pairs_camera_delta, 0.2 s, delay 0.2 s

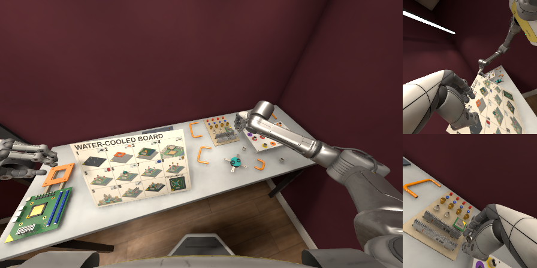R 224 -33 805, 0 68 73, -24 -71 66, 10, tips 16 36 134, 26 62 136, 7 62 135, -11 47 60. L -449 95 386, 43 42 80, -71 70 2, 29, tips 15 -28 134, 26 -73 135, 7 -74 135, -11 -44 71. Base. Camera 1457, 0 -68 -73

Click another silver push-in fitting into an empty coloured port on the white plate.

R: position x=+79 y=+1 z=+12 rotation rx=-0.2 ry=+9.0 rz=+9.4 grip=-10 thumb thumb_x=+0 thumb_y=+12 thumb_z=-4 index index_x=-2 index_y=-7 index_z=-3 middle middle_x=-1 middle_y=-6 middle_z=-3 ring ring_x=+0 ring_y=+0 ring_z=+0 | L: position x=+0 y=+0 z=+0 grip=+1 thumb thumb_x=+0 thumb_y=+0 thumb_z=+0 index index_x=+0 index_y=+0 index_z=+0 middle middle_x=+0 middle_y=+0 middle_z=+0 ring ring_x=+0 ring_y=+0 ring_z=+0 | base forward=+0 left=+0 turn_left=+0.0
